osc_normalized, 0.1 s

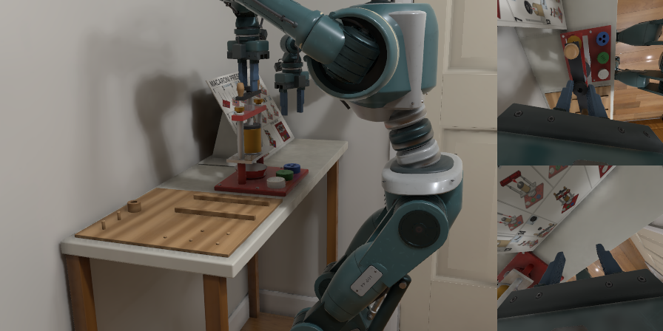R 348 -370 152, 0 0 -100, -48 -88 0, 59. L 379 -70 266, 0 0 -100, -93 36 0, 26. Base. Camera -170 1353 455, 35 -90 -26, -93 -36 -3

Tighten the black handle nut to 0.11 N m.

[0.000, 0.000, 0.000, 0.000, 0.000, 0.000, -0.07, 0.000, 0.000, 0.000, -0.001, -0.002, -0.327, 0.68, 0.000, 0.000, 0.000]
